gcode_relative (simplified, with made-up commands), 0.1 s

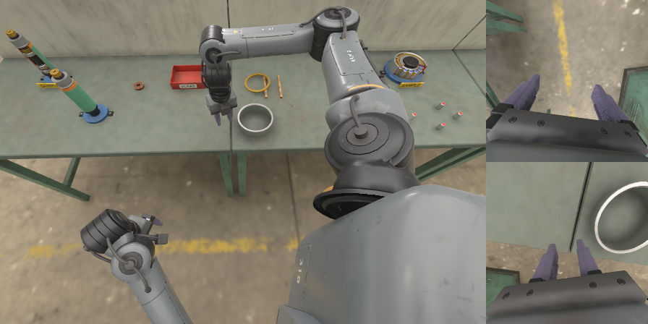R 385 -503 107, 0 0 -100, -77 -63 0, 36. L 462 -35 85, 0 0 -100, 0 100 0, 94. Base. Head -73 64. Camera 178 -59 736, 12 -42 -90, -96 -29 0

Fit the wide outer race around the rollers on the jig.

T1 G91 G1 X-3.6 Y-6.8 Z0.0 A0.0 B0.0 C-1.2 S20.5
